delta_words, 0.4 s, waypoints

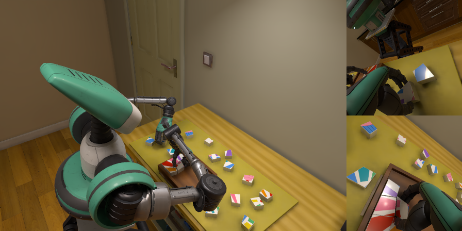R 17 883 904, -27 95 -12, 88 30 36, 42, tips 15 19 125, 24 76 125, 6 76 125, -10 41 60, -22 41 54. L -78 902 1121, 1 100 0, 41 0 91, 38, tips 15 -20 124, 24 -75 125, 6 -72 125, -10 -40 64, -21 -39 58. Base. Camera 947, -1 55 83, 100 2 0

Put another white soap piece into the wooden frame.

R left 7 up 1 near 3 open 8t500495500i500504500m500504500r500499504l500500503 L right 5 up 33 near 8 ccw 5 close 15t500497499i500503501m500502500r500499497l500499498 B500500500
